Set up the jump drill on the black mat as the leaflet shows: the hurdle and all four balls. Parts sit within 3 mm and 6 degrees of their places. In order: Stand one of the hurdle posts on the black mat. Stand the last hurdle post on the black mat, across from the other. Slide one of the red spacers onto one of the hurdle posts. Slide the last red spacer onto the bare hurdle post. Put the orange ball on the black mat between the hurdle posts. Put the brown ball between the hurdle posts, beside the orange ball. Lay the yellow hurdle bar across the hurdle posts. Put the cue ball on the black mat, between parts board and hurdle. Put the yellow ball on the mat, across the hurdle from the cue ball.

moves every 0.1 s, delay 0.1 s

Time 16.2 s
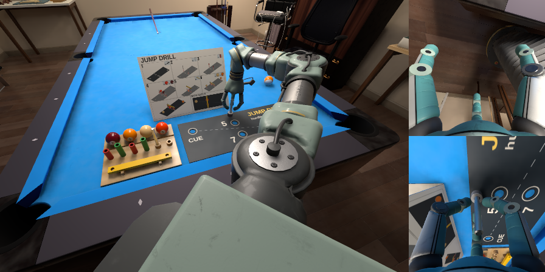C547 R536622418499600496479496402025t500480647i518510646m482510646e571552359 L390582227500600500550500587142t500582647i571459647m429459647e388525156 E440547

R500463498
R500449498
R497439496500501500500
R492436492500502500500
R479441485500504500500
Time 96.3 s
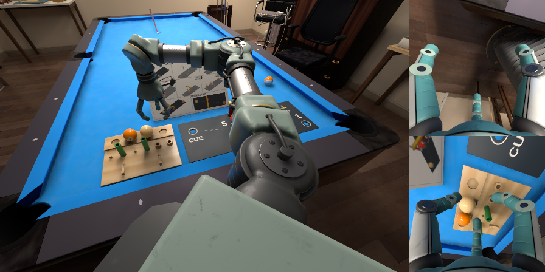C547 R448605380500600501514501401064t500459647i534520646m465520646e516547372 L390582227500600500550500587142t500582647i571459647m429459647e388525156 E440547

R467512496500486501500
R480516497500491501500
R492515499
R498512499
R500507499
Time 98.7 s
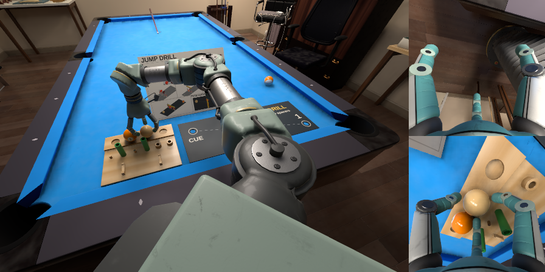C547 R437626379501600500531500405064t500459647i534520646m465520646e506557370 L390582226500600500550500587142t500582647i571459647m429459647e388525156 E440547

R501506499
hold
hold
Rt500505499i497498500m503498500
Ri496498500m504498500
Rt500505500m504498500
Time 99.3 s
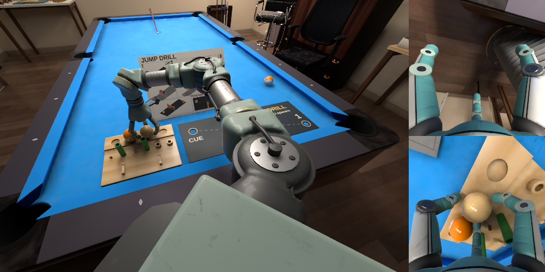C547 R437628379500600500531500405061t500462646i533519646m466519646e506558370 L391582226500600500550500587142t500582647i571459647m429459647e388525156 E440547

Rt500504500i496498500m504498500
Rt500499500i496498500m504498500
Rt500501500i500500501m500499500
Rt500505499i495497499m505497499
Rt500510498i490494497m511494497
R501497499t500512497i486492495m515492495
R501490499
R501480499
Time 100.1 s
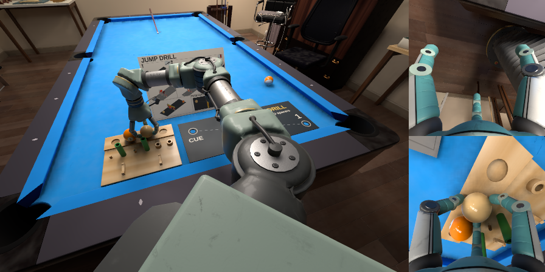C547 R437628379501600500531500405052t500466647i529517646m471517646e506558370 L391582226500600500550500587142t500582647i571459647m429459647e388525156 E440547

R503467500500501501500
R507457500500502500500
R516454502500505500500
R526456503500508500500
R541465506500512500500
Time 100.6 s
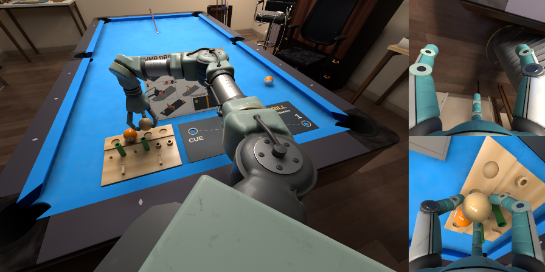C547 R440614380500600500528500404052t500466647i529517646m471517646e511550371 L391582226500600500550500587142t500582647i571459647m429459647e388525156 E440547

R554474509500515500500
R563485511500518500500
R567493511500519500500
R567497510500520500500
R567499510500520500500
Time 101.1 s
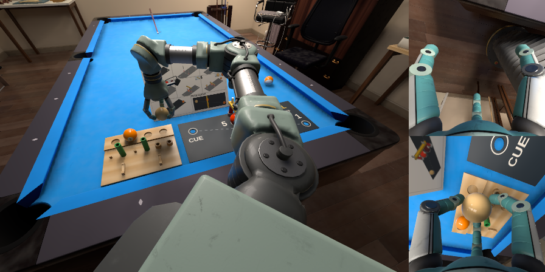C547 R463606384500600500505500400052t500466647i529517646m471517646e535549371 L390582226500600500550500587142t500582647i571459647m429459647e388525156 E440547

R563501510500519500500
R556505508500516499500
R540510505500511499500
R524515503500507499500
R511515501
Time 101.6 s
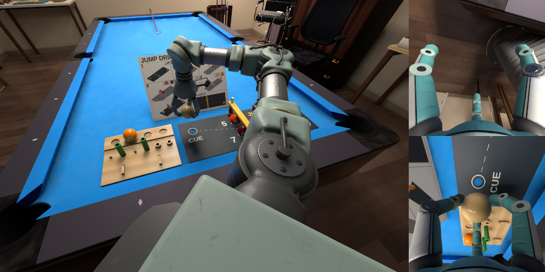C547 R486608388500600500481500402052t500466647i529517646m471517646e554551367 L390582227500600500550500587142t500582647i571459647m429459647e388525156 E440547

R504512500
R501506499
R501503499
hold
hold
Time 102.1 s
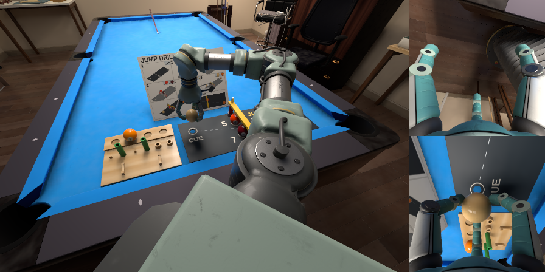C547 R488613388501600500479500402052t500466647i529517646m471517646e555552367 L390582227500600500550500587142t500582647i571459647m429459647e388525156 E440547

hold
R500498498
hold
R500502498i486494496
R500508498
R500516498500500501500
R499524497
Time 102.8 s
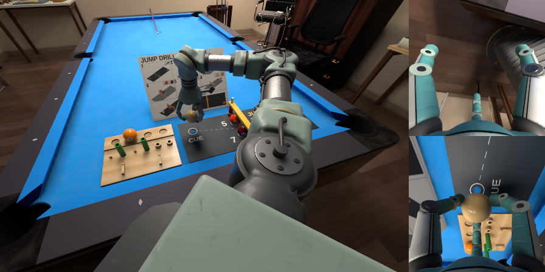C547 R488615388501600500479500402052t500466646i529517646m471517646e555552367 L390582227500600500550500587142t500582647i571459647m429459647e388525156 E440547

R499528497500501501500
R500530497
R500526498
R501520498
R500512499
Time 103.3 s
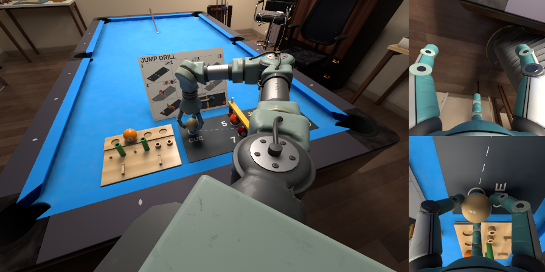C547 R487628387500600500478500402052t500466646i529518646m471517646e554555367 L390582227500600500550500587142t500582647i571459647m429459647e388525156 E440547

hold
R500500499
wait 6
R499499499t500505498i493496498m507496498
Rt500501500i499500500m501500500
Rt500498500i501501500m499501500
Rt500497500i502502500m497501500
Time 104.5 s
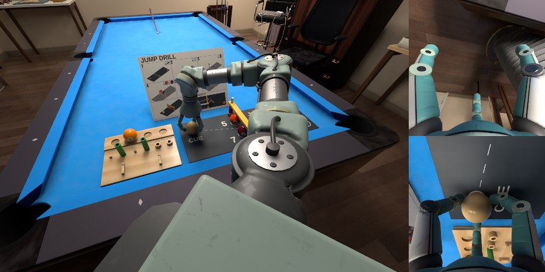C547 R487630388500600500478500402054t500465647i530518647m470518646e553555367 L390582227500600500550500587142t500582647i571459647m429459647e388525156 E440547

Rt500496500i503502500m496502500
Ri503502500
R501498498t500498500
hold
R501493499i501500500
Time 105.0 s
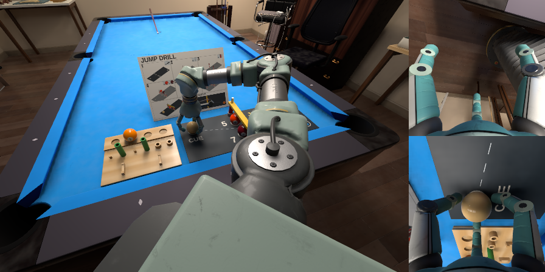C547 R487630387500600500478500402062t500461647i533520647m466520647e553555367 L390582227500600500550500587142t500582647i571459647m429459647e388525156 E440547

R501485499i501500500m499500500
R498471499500499500500
R495456497
R485448495500496500500
R470448493500493500500e473486508 Le499501501
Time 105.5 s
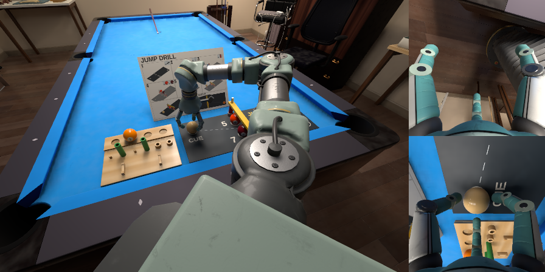C547 R486620387499600500479500402063t500460647i534520647m466520646e553553367 L390582227500600500550500587142t500582647i571459647m429459647e388525156 E440547

R455458490500490500500
R443472487500488499500
R436484485500486499500
R433492484500485500500
R433495484500485500500
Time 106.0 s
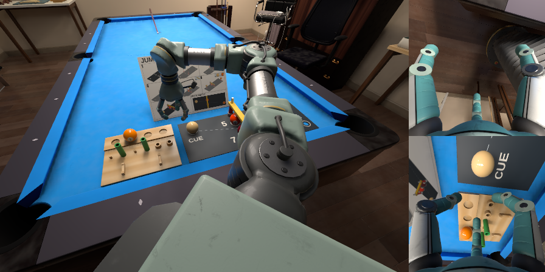C547 R465607383500600500495500400063t500460647i534520647m466520646e532549372 L390582227500600500550500587142t500582647i571459647m429459647e388525156 E440547

R433496484500485501500
R433496485500485500500
R433496485500485501500
R435498485500485500500
R439500486501486501500
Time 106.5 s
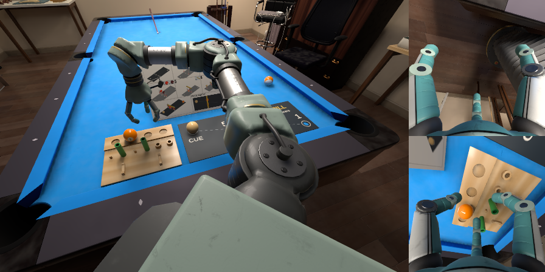C547 R437606377500600499517499402063t500460647i534520647m466520646e504547370 L390582226500600500550500587142t500582647i571459647m429459647e388525156 E440547

R451505488501489501500
R468512492501493501500
R483515496500496501500
R494514498
R499510499
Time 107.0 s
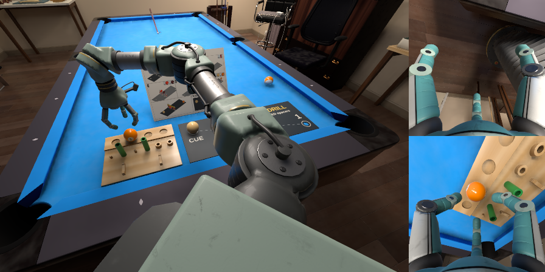C547 R420610374500600500530500405063t500460647i534520647m466520646e491549366 L391582226500600500550500587142t500582647i571459647m429459647e389525156 E440547

R501506500
R501503500
hold
hold
hold
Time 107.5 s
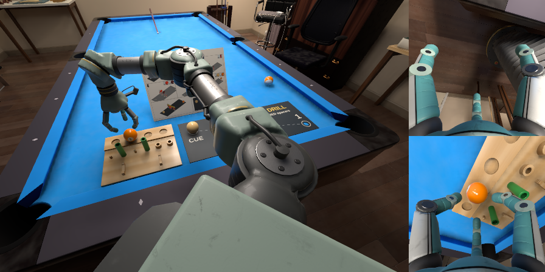C547 R420613374499600499530500405063t500460647i534520647m466520646e490550366 L391582226500600500550500587142t500582647i571459647m429459647e388525156 E440547

hold
hold
hold
R502499499
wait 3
R501506500501500499500
R502515500501499499500
R502528500
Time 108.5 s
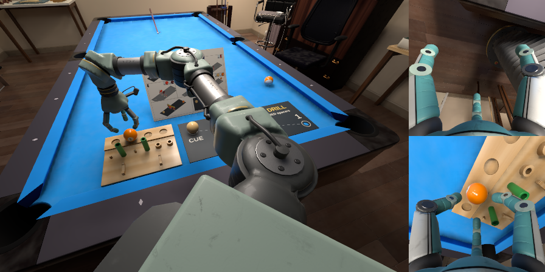C547 R420615374500600500530500405063t500460647i534520647m466520646e490551366 L391582226500600500550500587142t500582647i571459647m429459647e388525156 E440547

R502535500
R501534499
R501527499
R501515499
hold
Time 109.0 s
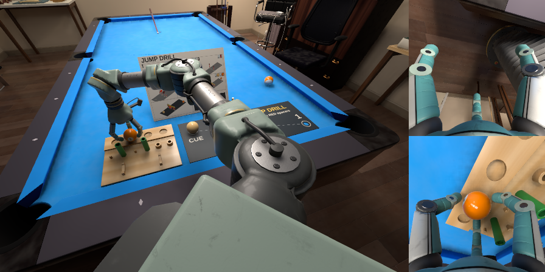C547 R420628374501600500531500405063t500460647i534520647m466520646e490559365 L391582226500600500550500587142t500582647i571459647m429459647e388525156 E440547

hold
hold
Rt500504500i497498500m504498500
Rt500505500i496497500
Rt500505500i496497500m504498500
Rt500505500i496497500m504498500
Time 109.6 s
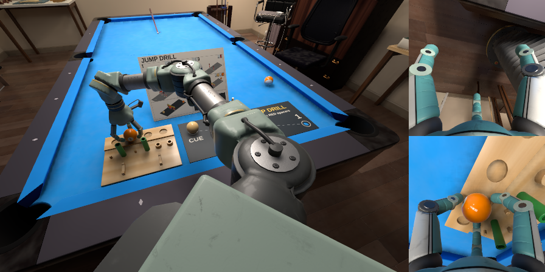C547 R420628374500600500531500405056t500464647i531518647m468518647e490559365 L391582226500600500550500587142t500582647i571459647m429459647e388525156 E440547

Rt500501500i496498500m500501500
Ri499500500m501500500
Rt500505498i494497498m506496498
Rt500510497i490494496m512493496
R500497499t500512497i486492495m516491495
R500489499
R501479499t500511497
R504465500500501500500m514491496
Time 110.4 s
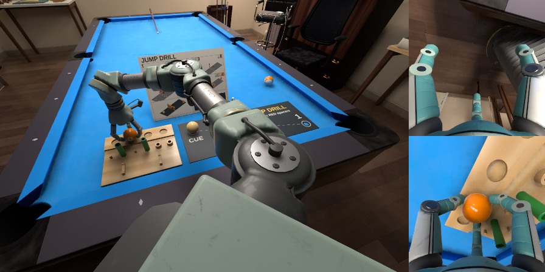C547 R420626374500600500531500405052t500466646i529517646m470518646e490557365 L391582226500600500550500587142t500582647i571459647m429459647e388525156 E440547

R508455500
R517451501500502500500
R527454502501503500500
R542463504501506500500
R555472506501508500500
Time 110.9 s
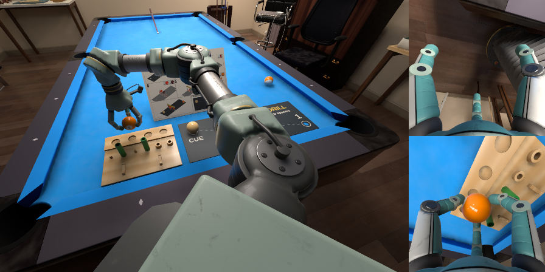C547 R428608375500600501528501404052t500466646i529517646m470518647e499547368 L391582226500600500550500587142t500582647i571459647m429459647e389525156 E440547

R565483507501510499500
R569490508501510499500
R571496508501510499500
R571498508501510500500
R571499507501510500500
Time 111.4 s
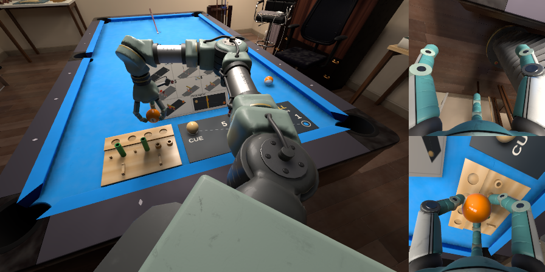C547 R456604378501600503513503401052t500466646i529517646m470518647e526547372 L390582226500600500550500587142t500582647i571459647m429459647e388525156 E440547

R570498507501510499500
R570498507501510499500
R570498507501510499500
R570498507502510499500
R571498507502510499500
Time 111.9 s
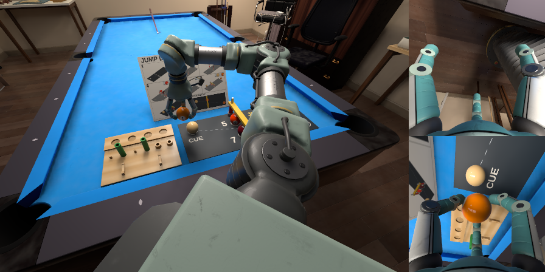C547 R486604382502600504499504400052t500466646i529517646m470518647e554550367 L390582226500600500550500587142t500582647i571459647m429459647e388525156 E440547

R571498507502510499500
R571498507501510500500
R570498507501510500500e552513468
R570498508501510499500e547513468
R570498507501511499500e544513466
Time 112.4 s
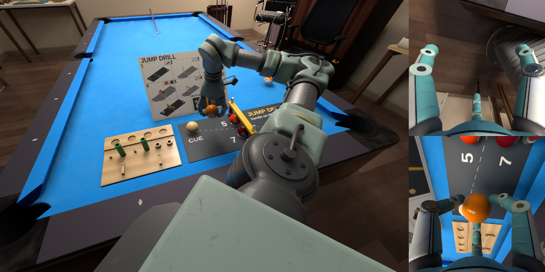C547 R515604385503600506484506401052t500466646i529517646m470518647e578554355 L390582227500600500550500587142t500582647i571459647m429459647e388525156 E440547

R570498507501511499500
R570498507502510499500
R570498507502510499500
R570498508502510499500
R571498508502510499500e528501465
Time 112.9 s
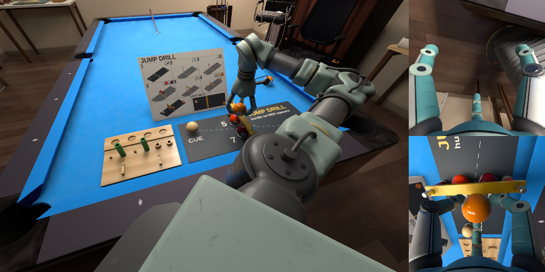C547 R545605389504600507469508405052t500466646i529517646m470518647e594557339 L390582227500600500550500587142t500582647i571459647m429459647e387526156 E440547

R571498508502510499500e523500469
R570498507502510499500e520500471
R570498507501510499500m514490495e517498474
R570498507501511500500e514497477
R571498507502510500500e511499481
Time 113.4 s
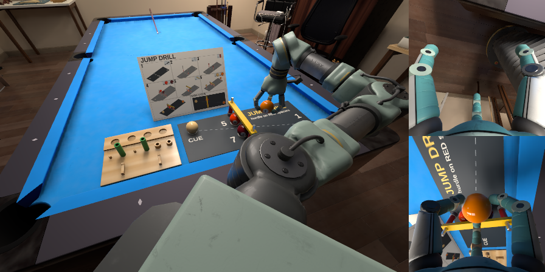C547 R575604393506599508456510411052t500466646i529517646m470517647e603556326 L390581227500600500550500587142t500582647i571459647m429459647e387525157 E440547

R570497507502510499500
R570498507502510499500
R570498507502511499500
R570498507502510499500
R570499507502510499500e498499505
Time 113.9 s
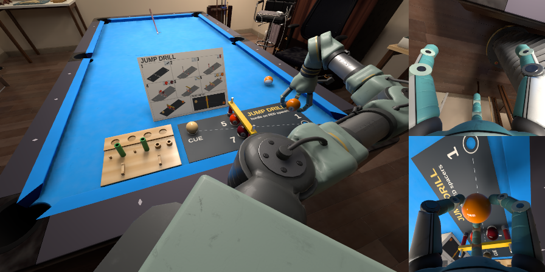C547 R604604396508599509443512419052t500466646i529517646m470517647e606555321 L390582227500600500550500587142t500582647i571459647m429459647e387525157 E440547

R566503507502509499500
R559508506501509499500
R542515504501506499500
R526518502501504499500
R511517501
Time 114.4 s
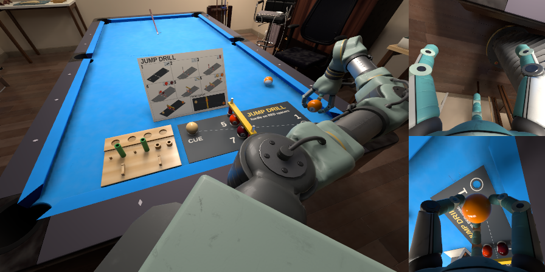C547 R627610399509599510434514426052t500466646i529517646m470517647e603557325 L390583227500600500550500587142t500582647i571459647m429459647e387526156 E440547

R504513500
R501508499
R500504499
R500501499
hold
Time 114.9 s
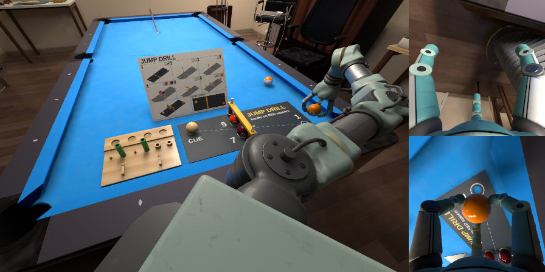C547 R628614399510599510434514426052t500466646i529517646m470517647e603560325 L390583227500600500550500587142t500582647i571459647m429459647e387526156 E440547

hold
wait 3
R499498498
hold
hold
hold
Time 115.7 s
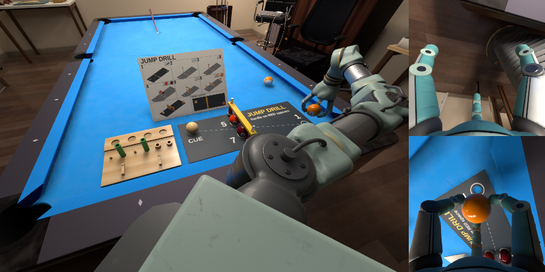C547 R628614399510599510434514426052t500466646i529517646m470517647e603560325 L390583227500600500550500587142t500582647i571459647m429459647e387526156 E440547

R501504500
R503511502
R504520503500500501500
R505525504
R505529503e492519508
R503528502e493520507
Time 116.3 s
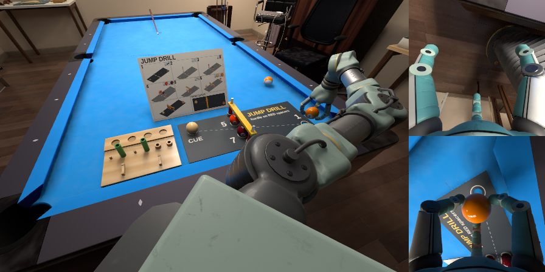C547 R629622400509599510434513426052t500466646i529517646m470517647e601564328 L390583227500600500550500587142t500582647i571459647m429459647e387526157 E440547

R501523500i488492496
R500516499501500500500
R500508498
hold
R500499499
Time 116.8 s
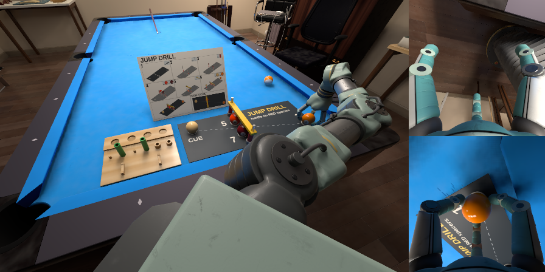C547 R629630401509599511434514427052t500466646i529516646m470517647e600569328 L390582227500600500550500587142t500582647i571459647m429459647e387525156 E440547

hold
hold
Rt500506499i494496499m508495498
Rt500501500i499500500m500500501
Rt500498500i501501500m499501500
Rt500497500i502501500m497501500
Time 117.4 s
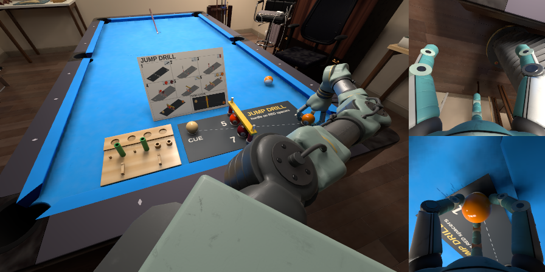C547 R629630401509599511434514427055t500465647i530517647m468518647e600569329 L390582227500600500550500587142t500582647i571459647m429459647e387525157 E440547

Rt500496499i503502499m497502499
R501499499t500492500i507504500m494504500
Rt500483499i514508500m487508500
Rt500483500i515509500m486508500
Rt500489500
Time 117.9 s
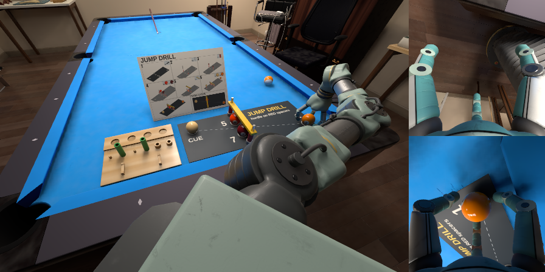C547 R629630401509599511434514427083t500449646i542524647m457525647e600569329 L390582227500600500550500587142t500582647i571459647m429459647e387525157 E440547

Ri506504500
R500499498i505503500
hold
R501494498i504503500
R501485498i504503500
R501470498i504503500
